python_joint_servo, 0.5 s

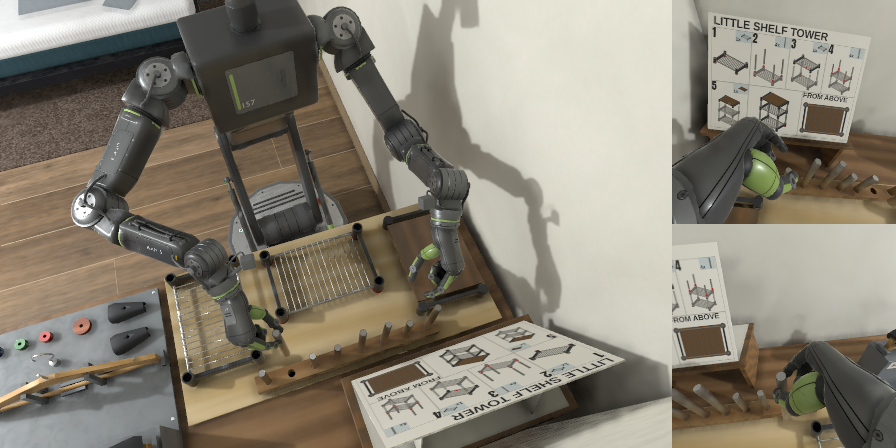R joints 65 46 -63 95 45 -55 91, 639 -178 247, 29 57 -77, 89 -46 0, 2, tips 15 34 124, 16 60 125, 7 43 69, -10 40 61, -21 40 55. L joints 49 16 -13 82 38 -74 45, 665 146 271, 16 -66 -74, -97 -25 1, 19, tips 15 -23 124, 15 -70 125, 6 -43 74, -10 -40 66, -21 -39 59. Torso joints 457. Base. Camera 922 -155 1208, -44 18 -88, 39 92 -1
right.servo_j([1.142, 0.807, -1.107, 1.654, 0.780, -0.955, 1.595])
right.gripper.move(0.002)
right.move_thumb(0.015, 0.034, 0.124)
right.move_index(0.016, 0.060, 0.125)
right.move_middle(0.007, 0.043, 0.069)
right.move_ring(-0.010, 0.040, 0.061)
right.move_little(-0.021, 0.040, 0.055)
left.servo_j([0.852, 0.282, -0.227, 1.426, 0.671, -1.295, 0.777])
left.gripper.move(0.019)
left.move_thumb(0.015, -0.023, 0.124)
left.move_index(0.015, -0.070, 0.125)
left.move_middle(0.006, -0.043, 0.074)
left.move_ring(-0.010, -0.040, 0.066)
left.move_little(-0.021, -0.039, 0.059)
torso.move(0.457)
base.move(0.000, 0.000, 0.000)

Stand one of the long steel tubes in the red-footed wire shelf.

right.servo_j([1.069, 1.088, -1.119, 2.003, 1.076, -0.790, 1.314])
right.gripper.move(0.001)
right.move_thumb(0.017, 0.050, 0.119)
right.move_index(0.019, 0.044, 0.119)
right.move_middle(0.007, 0.044, 0.064)
right.move_ring(-0.010, 0.041, 0.057)
right.move_little(-0.021, 0.041, 0.051)
left.servo_j([0.944, 0.209, -0.368, 1.098, 0.783, -1.107, 0.537])
left.gripper.move(0.021)
left.move_thumb(0.015, -0.022, 0.125)
left.move_index(0.015, -0.072, 0.126)
left.move_ring(-0.010, -0.040, 0.067)
left.move_little(-0.021, -0.039, 0.060)
